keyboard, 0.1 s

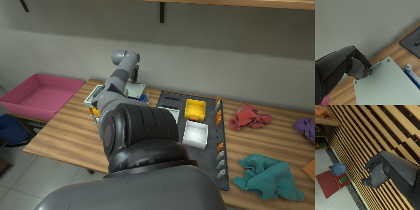R 420 413 -579, -1 100 3, 97 0 23, 28, tips 17 24 124, 25 69 125, 6 68 125, -13 41 67. L -151 581 792, -3 100 -8, -26 -9 -96, 0, tips 16 -38 124, 24 -54 125, 6 -54 124, -14 -43 57. Base. Head 80 45. Camera 705, 0 71 70, 100 0 0

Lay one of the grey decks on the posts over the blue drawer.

R> x1 L> d4 f1 s7 l1
